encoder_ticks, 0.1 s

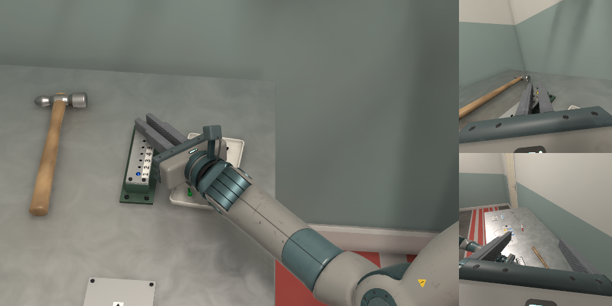R joints 53 36 15 103 85 -107 166, 639 -360 1310, 55 72 -43, 77 -63 -7, 128. L joints 31 3 -60 72 -123 5 -32, 659 -246 855, 54 -83 -14, -84 -55 -3, 13. Torso joints 784. Camera 634 815 1839, -9 -70 -71, -100 9 4
2647,2453,2219,3214,3010,832,3934,128,2403,2078,1366,2865,651,2110,1689,13,784

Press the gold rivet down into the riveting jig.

2647,2453,2220,3215,3010,832,3934,128,2422,2087,1340,2854,674,2092,1695,13,784
